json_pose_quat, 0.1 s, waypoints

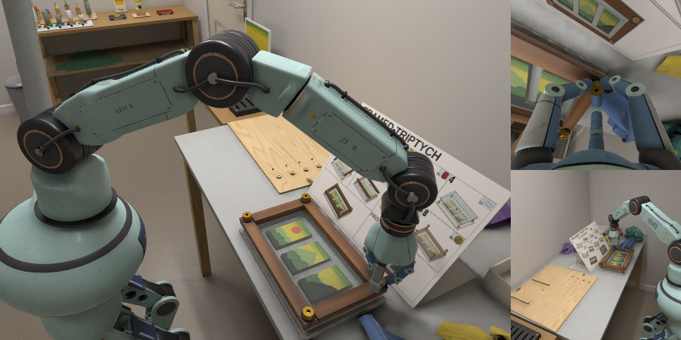R 480 -408 872, 0 -1 -100, -3 -100 1, 14, tips 0 -14 146, 14 7 146, -13 10 146. Base. Camera 63 -712 1478, 34 73 -59, 91 -42 -1
{"arm": {"position": [0.480, -0.408, 0.872], "rotation": [0.003, 1.000, -0.016, -0.002], "gripper": 0.014, "thumb": [0.000, -0.014, 0.146], "index": [0.014, 0.007, 0.146], "middle": [-0.013, 0.010, 0.146]}, "base": [0.000, 0.000, 0.000]}

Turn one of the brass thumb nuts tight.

{"arm": {"position": [0.479, -0.408, 0.872], "rotation": [0.001, 1.000, -0.018, -0.001], "gripper": 0.001, "thumb": [0.000, 0.003, 0.136], "index": [-0.014, 0.005, 0.130], "middle": [0.006, -0.013, 0.129]}}
